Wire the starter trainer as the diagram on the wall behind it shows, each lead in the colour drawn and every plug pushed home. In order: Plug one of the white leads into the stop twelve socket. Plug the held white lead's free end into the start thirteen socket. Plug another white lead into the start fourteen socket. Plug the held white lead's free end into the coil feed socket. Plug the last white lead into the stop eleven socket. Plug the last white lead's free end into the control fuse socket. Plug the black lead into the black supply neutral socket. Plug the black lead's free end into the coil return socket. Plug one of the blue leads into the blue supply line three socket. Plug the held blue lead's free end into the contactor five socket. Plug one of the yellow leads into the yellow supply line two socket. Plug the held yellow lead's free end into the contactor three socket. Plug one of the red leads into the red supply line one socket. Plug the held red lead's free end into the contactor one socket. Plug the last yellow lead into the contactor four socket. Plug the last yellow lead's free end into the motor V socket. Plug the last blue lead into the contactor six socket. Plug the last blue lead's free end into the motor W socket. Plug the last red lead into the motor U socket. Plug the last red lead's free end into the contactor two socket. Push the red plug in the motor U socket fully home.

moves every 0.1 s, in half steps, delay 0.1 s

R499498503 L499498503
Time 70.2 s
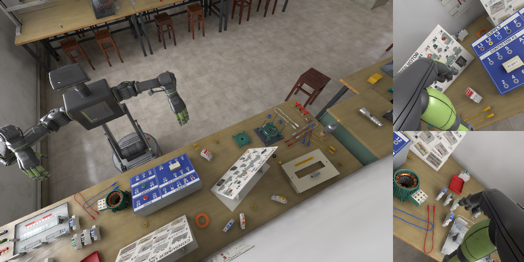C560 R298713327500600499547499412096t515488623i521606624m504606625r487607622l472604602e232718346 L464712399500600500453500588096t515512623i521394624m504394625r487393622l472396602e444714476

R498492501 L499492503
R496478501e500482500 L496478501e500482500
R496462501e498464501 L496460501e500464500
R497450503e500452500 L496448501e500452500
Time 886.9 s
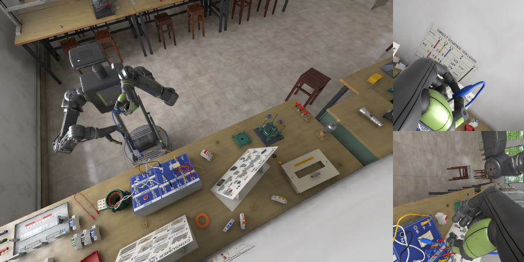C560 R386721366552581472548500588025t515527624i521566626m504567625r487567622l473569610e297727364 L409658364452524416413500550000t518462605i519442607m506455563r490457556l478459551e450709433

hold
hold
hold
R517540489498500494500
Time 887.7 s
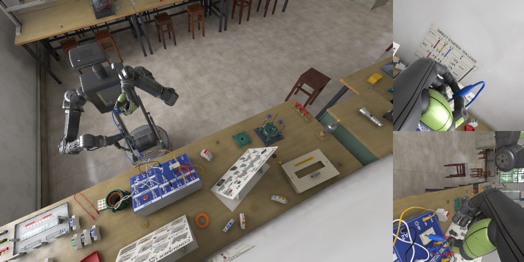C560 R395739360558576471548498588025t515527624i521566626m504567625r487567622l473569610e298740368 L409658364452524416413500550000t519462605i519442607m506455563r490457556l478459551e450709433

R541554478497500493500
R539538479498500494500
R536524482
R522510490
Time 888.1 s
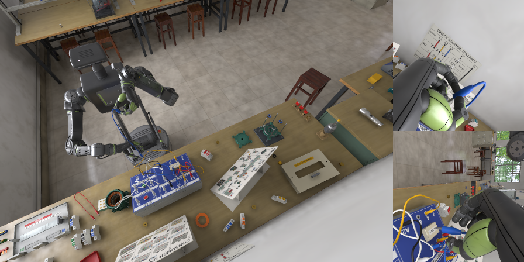C560 R404749355561574470548496588025t515527624i521566626m504567625r487567622l473569610e303744370 L409658364452524416413500550000t519462605i520442607m506455563r490457556l478459551e450709433

hold
hold
R496498501
R496498501
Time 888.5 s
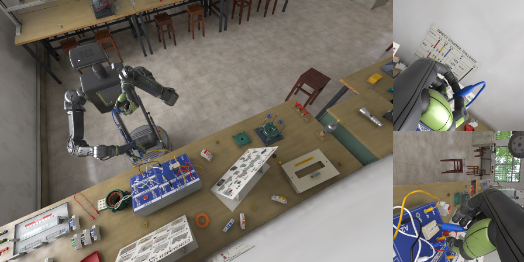C560 R404749355561574470548496588025t515527624i521566626m504567625r487567622l473569610e304744370 L409658364452524416413500550000t519462605i520442607m506455563r490457556l478459551e450709433

R493496505
R490492508
hold
hold
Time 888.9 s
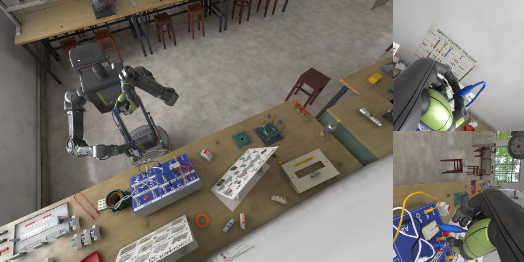C560 R403748355561574470548496588025t515527624i521566626m504567625r487567622l473569610e303744370 L409658364452524416413500550000t519462605i520442607m506455563r490457556l478459551e450709433

R499498503
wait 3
R497498503t500506500i500494500m500495500r500495500l500495500
hold
Ri500494500r500495500l500494499
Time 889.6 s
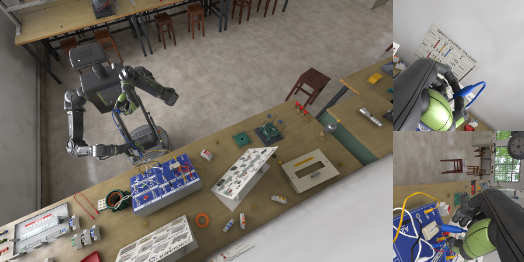C560 R403748356561574470548496588020t515529625i521564626m504565625r487565622l473567610e303744370 L409658364452524416413500550000t519462605i520442607m506455563r490457556l478459551e450709433

Rt500505500i500494500m500495500r500495500l500494499
Rt500504500i500494500m500495500r500495500l500494500
Rt500505500i500494500m500495500r500495500
Rt500500499i500498499m500495500r500495500l500495500
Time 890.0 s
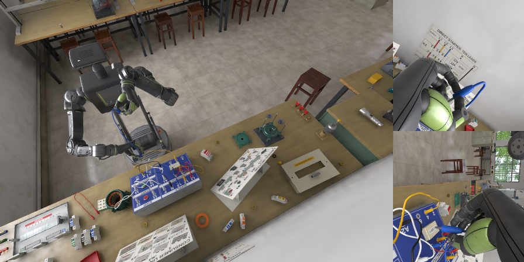C560 R403748356561574470548496588009t515534625i521558626m504559625r487559622l472560609e303744370 L409658364452524416413500550000t519462605i520442607m506455563r490457556l478459551e450709433

Rt500500499m500495500r500495500l500494500
Rm500495500r500495500
Ri500498500m500500499r500495500l500496500
Rt502510498i500494499m500500499
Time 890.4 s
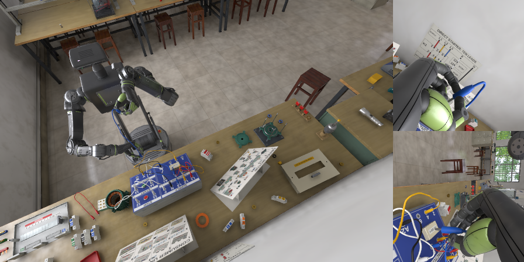C560 R403748356561574470548496588007t514533624i521557625m504553625r487553622l472554609e303744370 L409658364452524416413500550000t519462605i520442607m506455563r490457556l478459551e450709433

Rt502518495i499490497m500498498
Rt503522492i499488495m500495498
Rt503521492i499486495r500499500l500499500
Rm501495498
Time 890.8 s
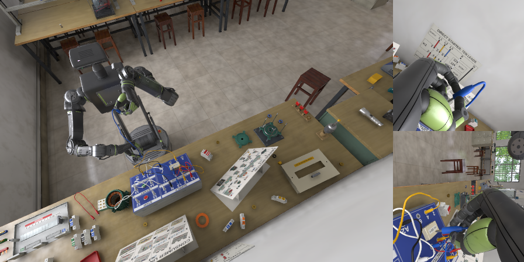C560 R403748356561574470548496588001t513538623i521557626m504552624r487550622l472552609e303744370 L409658364452524416413500550000t519462605i520442607m506455563r490457556l478459551e450709433

Rr500499500
Rt504518493i498484494r500499500l500499500
Rt503512496i498487495m500497499r500499500
Rr500499500 L503508507500502500500
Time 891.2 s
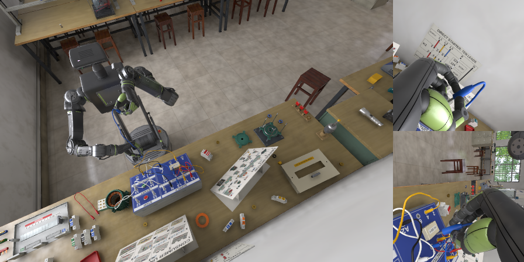C560 R403748356561574470548496588000t513540623i523558627m505552624r487549622l472551609e303744370 L409658364452524416413500550000t519462605i520442607m506455563r490457556l478459551e450709433

Rl500499500 L523544528501506497500
R504500505r500499500 L544580549502512495500
R524504519499500498500 L555596560505516496500
R542510531 L555600560505516496500
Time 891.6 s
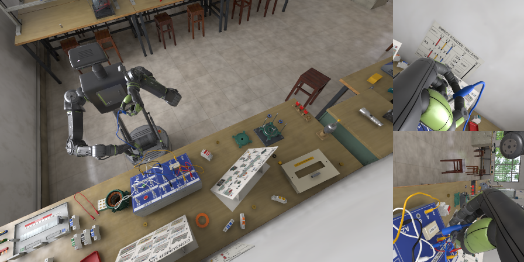C560 R404749356561573470548496588000t513539623i522557626m504551624r487548622l472550609e304745370 L415670371448526419416501555000t519462605i520442607m506455563r490457556l478459551e459724444

R548512537500500496500 L552600557504516494500
R545516534 L548600554504516494500
R544518531500502496500 L546600553504516494500
R545520528500502496500 L545602551504516494500
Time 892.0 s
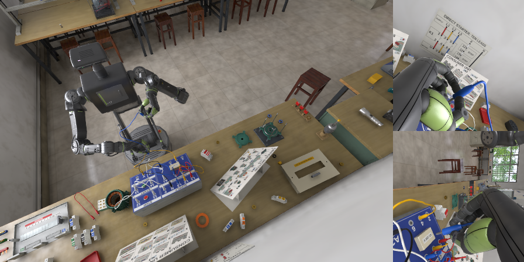C560 R414752363562572470548495588000t513539623i522557626m504551624r487548622l472550609e311748372 L426692383440531426423503564000t519462605i520442607m506455563r490457556l478459551e465744470

R543526524500500496500 L544604549504516494500
R541532519500500494500 L544604548504516494500
R539538513500500494500 L543606546504516494500
R536540510500500496500 L542608544504516494500e453554595
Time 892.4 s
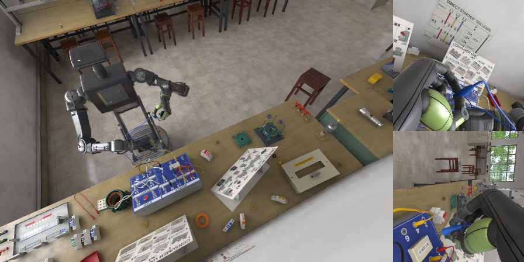C560 R424759368565570470548493587000t513539623i522557626m504551624r487548622l472550609e317751376 L436715394433536435431504573000t519462606i520442607m506455563r490457556l478459551e461757498

R531544503500500496500 L542610544506516493500e447554574
R529546498500502494500 L542610542506516493500
R525550493500502494500 L539610541506516493500
R520550490500500496500 L538610539504516494500
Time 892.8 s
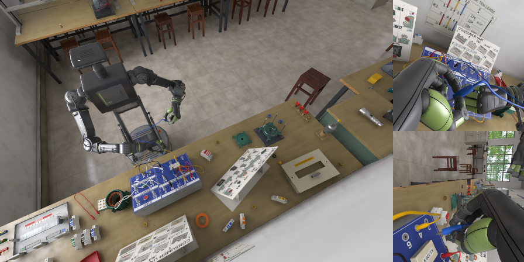C560 R432769368567568470548491587000t513539623i522557626m504551624r487548622l472550609e321756380 L445739404427541445441504581000t519462606i520442607m506455563r490457556l478459551e449767512

R517552487500500496500e514510514 L536612538503516492500
R513548484 L535614536505516492500
R509542484501500497500 L532614535505518492500
R506536487501500497500 L532614533505518492500
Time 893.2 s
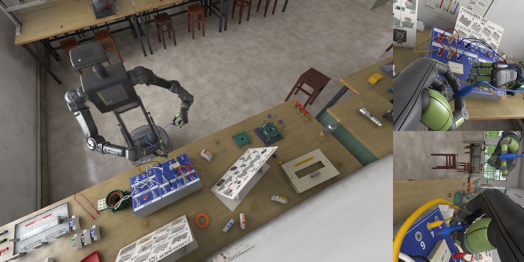C560 R436780366569566471548489587000t513539623i522557626m504551624r487548622l472550609e325758383 L453764413423545455451503587000t519462606i520442607m506455563r490457556l478459551e441772516

R504530488499502498500 L531616531505518492500t502492497
R503520492 L528604528505516492500
R500508496 L513562518
R497500499
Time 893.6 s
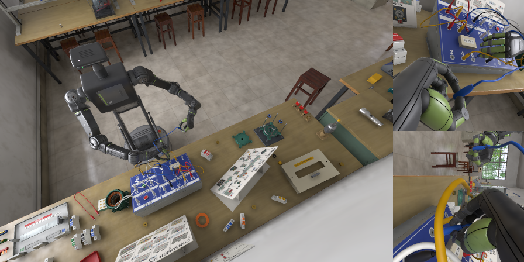C560 R437786363569566470548488587000t513539623i522557626m504551624r487548622l472550609e326759385 L460787420420550466463502593000t519463606i520442607m506455563r490457556l478459551e440774515

hold
hold
hold
Lt502491495
